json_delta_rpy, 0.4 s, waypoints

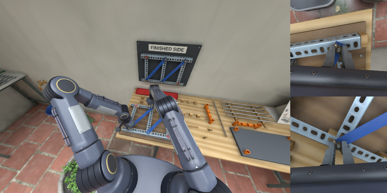R 600 58 871, 1 0 -100, -52 85 0, 14. L 359 216 870, 0 0 -100, 25 97 0, 14. Base. Camera 52 17 1594, 67 14 -73, 20 -98 0

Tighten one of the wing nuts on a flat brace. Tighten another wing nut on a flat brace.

{"right": {"position": {"x": 0.1, "y": 0.1, "z": 0.3}, "rotation": {"roll": -0.1, "pitch": 0.1, "yaw": -6.0}, "grip": 0.26}, "left": {"position": {"x": 0.0, "y": 0.7, "z": 0.2}, "rotation": {"roll": 0.0, "pitch": 0.0, "yaw": -5.7}, "grip": 0.26}, "base": {"forward": 0.0, "left": 0.1, "turn_left": 0.0}}
